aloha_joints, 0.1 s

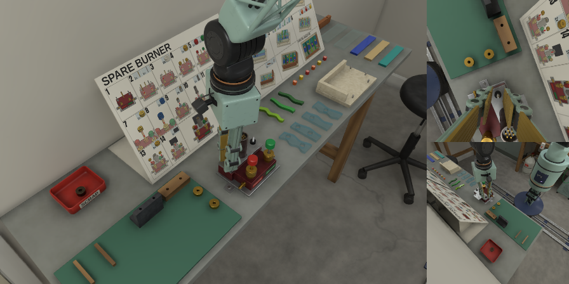R joints 13 42 105 0 33 -72, 773 -166 73, 0 0 -100, 87 -50 0, 25. Torso joints 147. Camera 408 293 753, 46 -51 -73, -74 -67 0
[0.219, 0.727, 1.835, -0.005, 0.578, -1.264, 0.14, 0.147]

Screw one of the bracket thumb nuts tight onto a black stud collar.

[0.219, 0.711, 1.832, -0.005, 0.596, -1.263, 0.14, 0.147]
